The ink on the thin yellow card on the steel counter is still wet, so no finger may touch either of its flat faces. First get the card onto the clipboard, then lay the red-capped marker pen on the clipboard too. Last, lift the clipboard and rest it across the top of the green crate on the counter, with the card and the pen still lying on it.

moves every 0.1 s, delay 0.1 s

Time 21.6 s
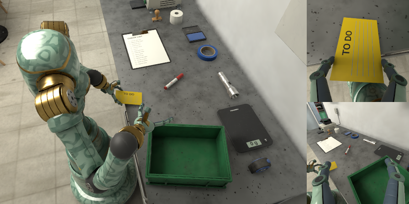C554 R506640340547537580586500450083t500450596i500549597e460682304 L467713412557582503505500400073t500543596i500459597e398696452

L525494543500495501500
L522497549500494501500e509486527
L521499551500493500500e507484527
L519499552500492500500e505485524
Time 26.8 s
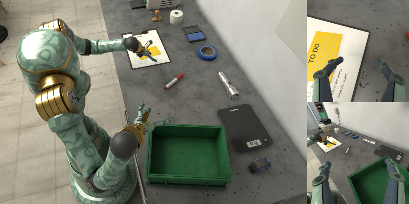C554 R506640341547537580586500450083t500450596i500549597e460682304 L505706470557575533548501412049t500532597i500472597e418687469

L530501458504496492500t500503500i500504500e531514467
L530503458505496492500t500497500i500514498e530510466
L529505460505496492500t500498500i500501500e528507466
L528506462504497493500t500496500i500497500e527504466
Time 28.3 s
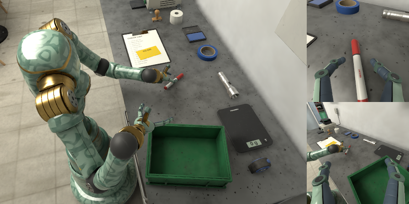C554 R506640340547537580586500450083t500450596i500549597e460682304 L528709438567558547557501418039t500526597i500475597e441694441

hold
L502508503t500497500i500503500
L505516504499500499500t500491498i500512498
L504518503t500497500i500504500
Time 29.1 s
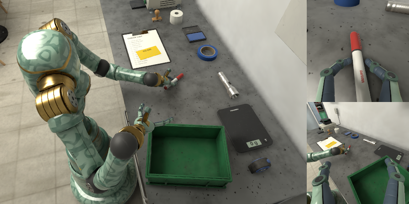C554 R506640340547537580586500450083t500450596i500549597e460682304 L530717439567557546557499418023t500518596i500484596e441694440

hold
Lt500494500i500505500
Lt500495500i500505500
Lt500494500i500505500
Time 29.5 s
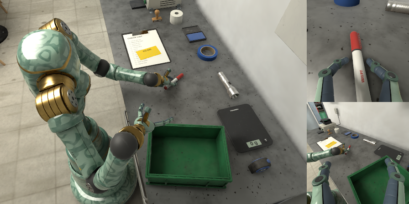C554 R506640340547537580586500450083t500450596i500549597e460682304 L530717439567557546557499418024t500518597i500482597e441694440

Lt500494500i500505500
Lt500494500i500505500
Lt500494500i500505500
Lt500496498i500506498
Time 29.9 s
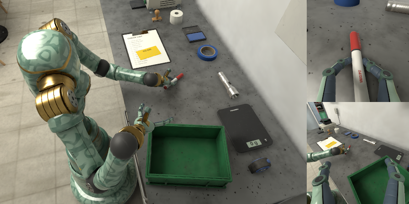C554 R506640340547537580586500450083t500450596i500549597e460682304 L530717440567557546557499418014t500512597i500486597e441694440

Lt500490495i500515493
Lt500485491i500523487
Lt500484492i500524487
Lt500484492
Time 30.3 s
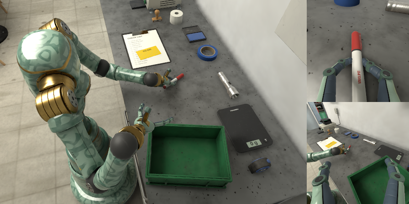C554 R506640340547537580586500450083t500450596i500549597e460682304 L530717440567557546557499418011t500510596i500488596e441694440

hold
hold
L497488500
L494477502e500498507
L489474512e495498516
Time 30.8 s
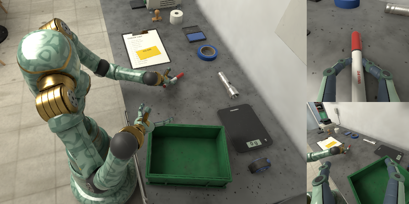C554 R506640340547537580586500450083t500450596i500549597e460682304 L529714439567557546557499418011t500510596i500488596e441694440

L483476524500501500500
L478485537500502500500
L476494546500503500500
L475499550500503500500e470492537
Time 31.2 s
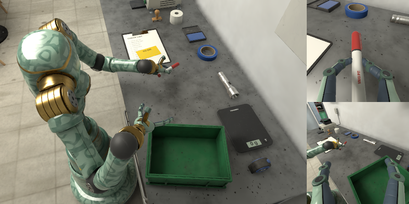C554 R506640340547537580586500450083t500450596i500549597e460682304 L522706452568558545555499417011t500510596i500488596e435694449

L475500550500503500500e470488537
L476499550500503500500e469486534
L476499550500503500500e470483532
L475500549500503500500e470479530
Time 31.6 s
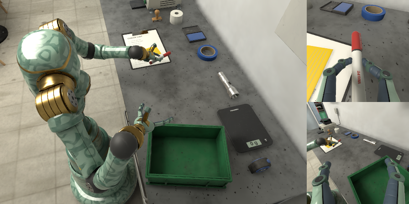C554 R506640340547537580586500450083t500450596i500549597e460682304 L512706474570558542551500414011t500510596i500488596e422689465

L475500549500503500500e471476527
L475499550500503500500e474474525
L475500549500503500500e477472523
L475500549500503500500e480470521
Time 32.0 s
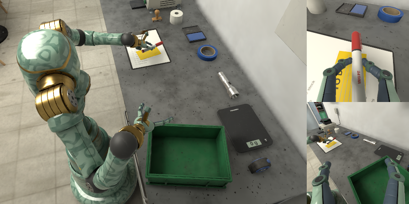C554 R506640341547537580586500450083t500450596i500549597e460682304 L502706495572558538547500412011t500510596i500488596e409679477

L476500549500503500500e485468519
L476502548500503500500e490469516
L477505544500503500500e496472513
L484513531e502487506
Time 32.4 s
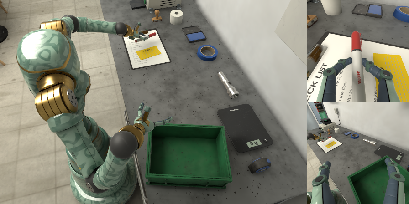C554 R506640341547537580586500450083t500450596i500549597e460682304 L492707517574558535543500410011t500510596i500488596e402665486

L491522516500501499500
L496521505
L499514500
L500507498
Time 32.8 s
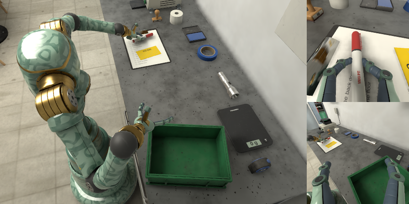C554 R506640341547537580586500450083t500450596i500549597e460682304 L489715524575557534542499409011t500510596i500488596e403663487

hold
L499500499
hold
Lt500488494i500519491
Lt500496499i500507498
Lt500501500i500499500
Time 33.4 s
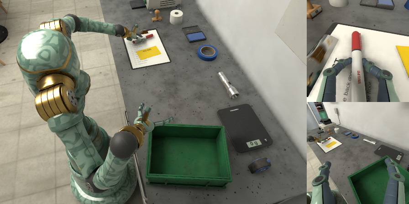C554 R506640341547537580586500450083t500450596i500549597e460682304 L489716524575557534542499409011t500510596i500488596e404665486

Lt500503500i500497500
Lt500505500i500495500
Lt500519500i500483500
Lt500528500i500473500
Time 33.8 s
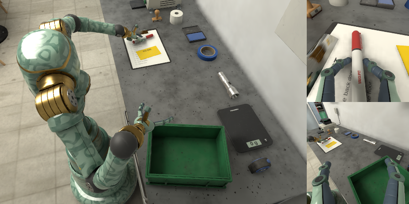C554 R506640341547537580586500450083t500450596i500549597e460682304 L489717524575557534542499409021t500515596i500483597e404665486

Lt500531500i500470500
Lt500520499
hold
hold
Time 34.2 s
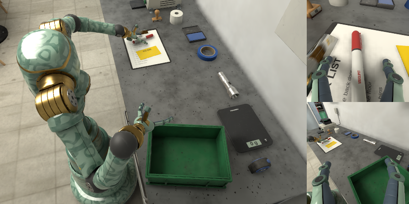C554 R506640341547537580586500450083t500450596i500549597e460682304 L489717523575557534542499409083t500548597i500452597e404665486

Lt500501500
hold
Li500498499
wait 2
L499497499i500497499
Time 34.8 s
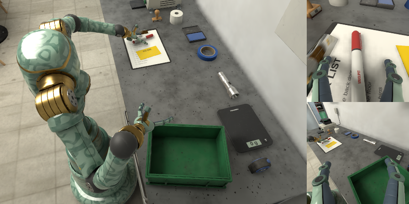C554 R506640341547537580586500450083t500450596i500549597e460682304 L489717523575557534542499409083t500550596i500452597e404665486

L500487499
L503477499
L516476497500503502500
L532480495499506503500i500501500
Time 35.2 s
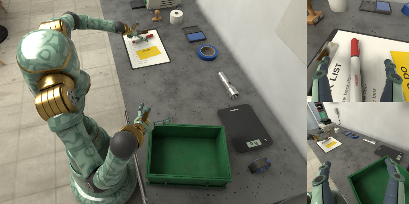C554 R506640341547537580586500450083t500450596i500549597e460682304 L490711523575558533541499409083t500550596i500449596e403662487

L544488494499507504500
L550496493499508504500
L549504493499508503500
L543510494499507503500
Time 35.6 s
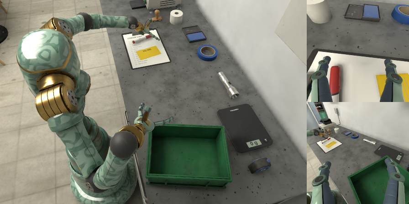C554 R506640341547537580586500450083t500450596i500549597e460682304 L510707521574563524531500405083t500550596i500451597e419663487

L528515497
L513517499
L503510500
L499503500
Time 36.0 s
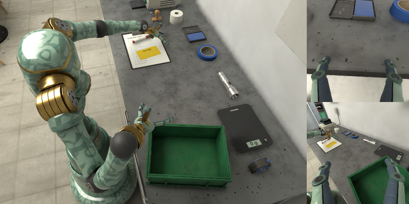C554 R506640341547537580586500450083t500450596i500549597e460682304 L521714519574564520526500404083t500550596i500451597e437667479

hold
hold
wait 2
L498498498
hold
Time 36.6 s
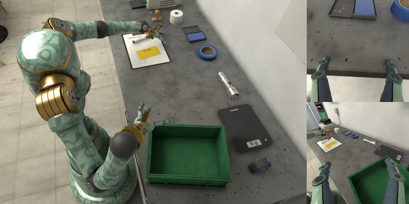C554 R506640341547537580586500450083t500450596i500549597e460682304 L521714520574564520526500404083t500550596i500451597e438668478

L498499498
hold
hold
hold
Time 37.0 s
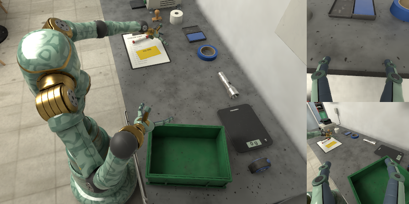C554 R506640341547537580586500450083t500450596i500549597e460682304 L521714519574564520527500404083t500550596i500451597e437668479

L499505500500501500500
L498510500
L494508498
L489503497
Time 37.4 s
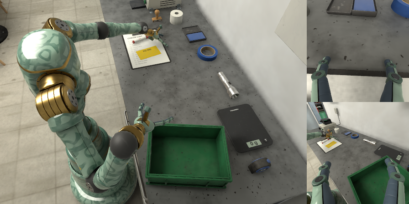C554 R506640341547537580586500450083t500450596i500549597e460682304 L521717519574564519526500403083t500550596i500451597e439668477

L484500496
L481499494
L479499494
L478499493
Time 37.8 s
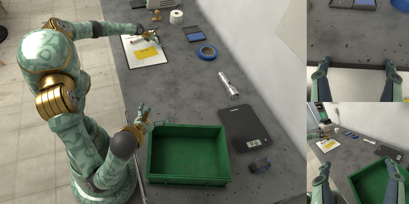C554 R506640341547537580586500450083t500450596i500549597e460682304 L514718518574564520526500403083t500550597i500451597e430669481

L477499493
L477499493e476491509
L477499493
L477499493
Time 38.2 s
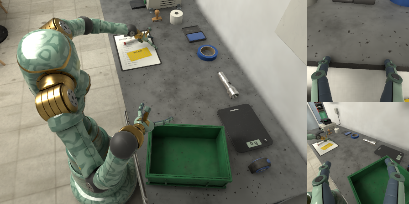C554 R506640341547537580586500450083t500450596i500549597e460682304 L504718515574564520526500403083t500550597i500451597e419667485

L477499493
L477499493
L477499494
L477500494
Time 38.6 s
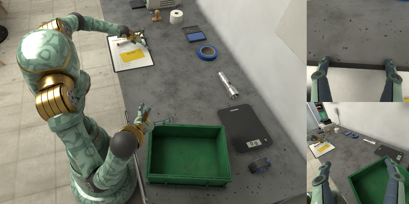C554 R506640341547537580586500450083t500450596i500549597e460682304 L495718512574564520526500403083t500550597i500451597e409663487

L478500494
L480499494
L484499495
L488499496i500500501
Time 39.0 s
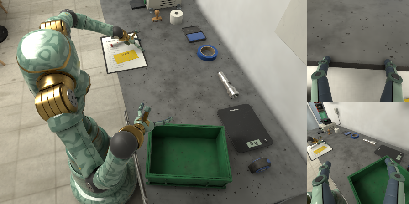C554 R506640341547537580586500450083t500450596i500549597e460682304 L486718510574564520526500403083t500550597i500451597e401660488

L493499497
Lt500500499
hold
Li500501500
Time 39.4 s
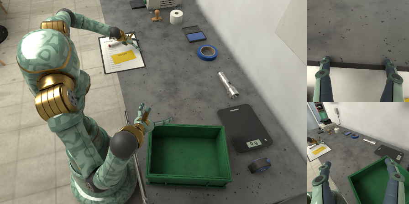C554 R506640341547537580586500450083t500450596i500549597e460682304 L484718510574564520526500403083t500549596i500450597e398659488

hold
Lt500500501
Li500500499
L500500499
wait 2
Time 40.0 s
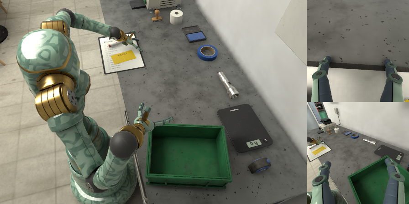C554 R506640341547537580586500450083t500450596i500549597e460682304 L484718509574564520526500403083t500550597i500451597e398659488

hold
L501489500t500492500i500512500
L501479500501500500500t500488499i500513500
L493476498505501499500t500490499i500511500e490481504
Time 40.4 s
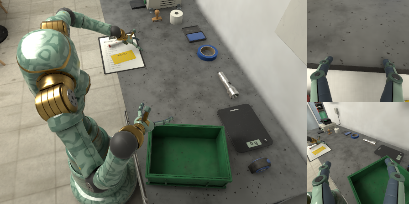C554 R506640341547537580586500450083t500450596i500549597e460682304 L484715510574564520526500403076t500545597i500458597e398658488

L485478495509502498500t500492500i500511500e483483501
L480482492512503497500t500493500i500512500
L474488491515503496500t500494500i500512500
L468492492518503496500t500494500i500510500
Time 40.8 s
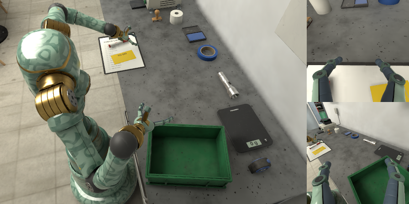C554 R506640341547537580586500450083t500450596i500549597e460682304 L478707507577558526523513403050t500533597i500472597e391652489

L466492493519503496500t500494500i500505500
L466493493519503496500t500493500i500503500
L467494492519503496500t500492500i500502500
L467496491518503497500t500487497i500522492
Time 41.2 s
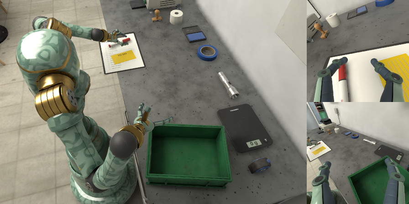C554 R506640341547537580586500450083t500450596i500549597e460682304 L464704505581545537520538410036t500525597i500479597e374661476

L468497491518503497500t500497500i500501500
L468497491518504496500
L468497492518504496500t500503501
L467498492518503496500
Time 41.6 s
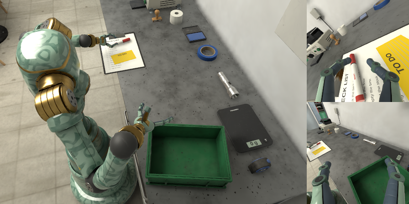C554 R506640341547537580586500450083t500450596i500549597e460681304 L450702501586529543518561423026t500520596i500483597e361668458

L468499492518503496500
L468499492518504496500e500519452
L468500492518504496500e505518455
L469501492518503496500e508516463
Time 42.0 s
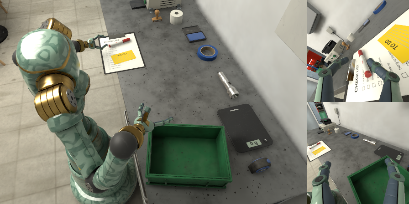C554 R506640340547537580586500450083t500450596i500549597e460682304 L436701498589512544519579441029t500520596i500480597e357676437

L471502493518503496500
L476506495518503496500
L482510497517503496500
L488514498516503496500
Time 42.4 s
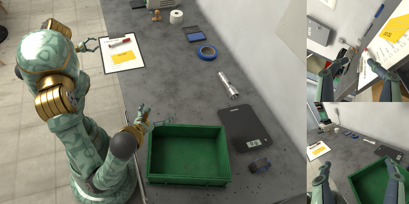C554 R506640340547537580586500450083t500450596i500549597e460682304 L424703495591495541522591464029t500520596i500480597e362682424

L493517499516503497500
L496518500516503497500
L497519500515503497500
L498519500514503497500
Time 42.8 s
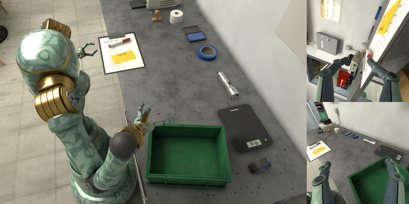C554 R506640340547537580586500450083t500450596i500549597e460682304 L422710495592481534525596485029t500520596i500480597e369689425

L498519500514503497500
L498517501513503497500
L499514501510502498500
L499509500507501499500
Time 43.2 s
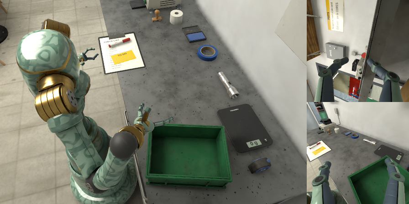C554 R506640340547537580586500450083t500450596i500549597e460682304 L421718494592471525530595503029t500520596i500480597e377694432

hold
hold
hold
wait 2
L499500501
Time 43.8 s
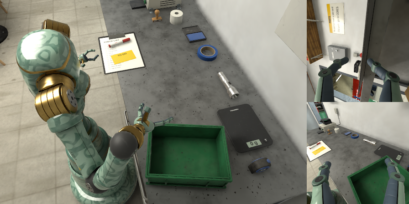C554 R506640340547537580586500450083t500450596i500549597e460682304 L421720494592469523530595507029t500520596i500480597e379695435

hold
hold
hold
L509500502
L518500504
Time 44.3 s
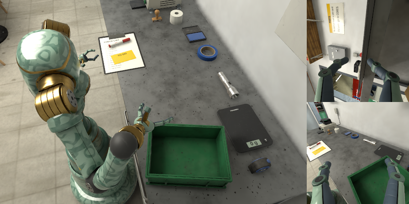C554 R506640341547537580586500450083t500450596i500549597e460682304 L421720495592469523530595507029t500520596i500480597e379695435

L524500506
L526500506
L524499506
L519499505
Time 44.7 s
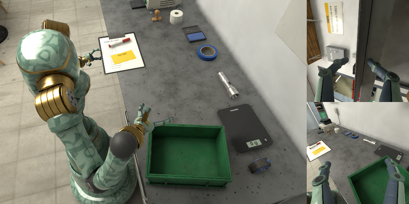C554 R506640341547537580586500450083t500450596i500549597e460682304 L431720497592469523530595507029t500520596i500480597e383696436

L514500504
L511500503
L506500501
hold
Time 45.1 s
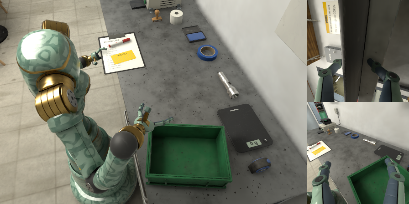C554 R506640341547537580586500450083t500450596i500549597e460682304 L438720499592469523530595507029t500520596i500480597e387697438

hold
hold
Lt500495500i500505500
hold
Lt500495500i500506500
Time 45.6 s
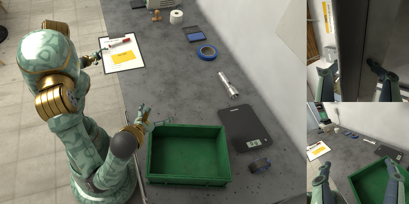C554 R506640341547537580586500450083t500450596i500549597e460682304 L439720498592469523530595507025t500518596i500482597e387698438

Lt500495500i500506500
Lt500495500i500506500
Lt500495500i500506500
Lt500495500i500506500
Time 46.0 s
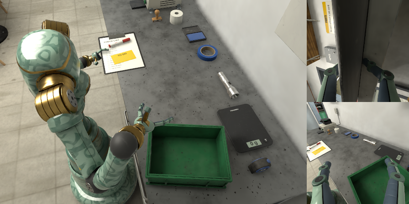C554 R506640341547537580586500450083t500450596i500549597e460682304 L439720498592469523530595507012t500512596i500489597e387698438

Lt500495500i500506500
Lt500495500i500506500
Lt500495500i500506500
Lt500485492i500522486
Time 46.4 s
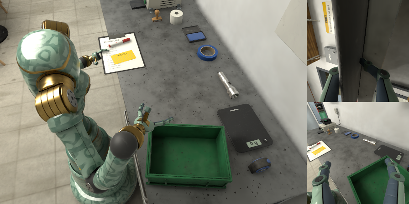C554 R506640341547537580586500450083t500450596i500549597e460682304 L439720498592469523530595507002t500507597i500494598e387698438

Lt500473478i500535462
Lt500468464i500535441
Li500535442
Lt500471468
Lt500472471i500535444
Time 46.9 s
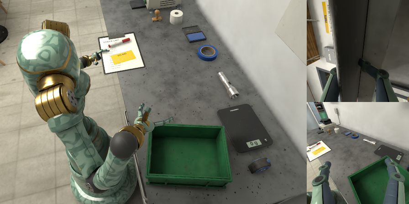C554 R506640341547537580586500450083t500450596i500549597e460682304 L439720498592469523530595507000t500504594i500496596e387698438

L499499500i500535445
L499498500e504501499
L499493500501500499500
L499487500
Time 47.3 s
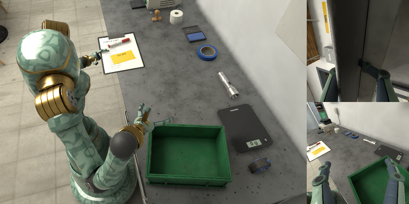C554 R506640341547537580586500450083t500450596i500549597e460682304 L439720498592469523530595507000t500504593i500496596e387698438

L499483500500500499500
L499481500500500498500i500535447
L500483500
L500486500
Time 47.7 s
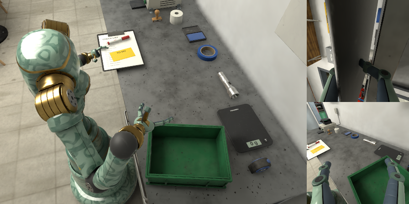C554 R506640341547537580586500450083t500450596i500549597e460682304 L439713499592468523531595508000t500505593i500497595e385697435

L499492500
hold
hold
L503491496501500498500
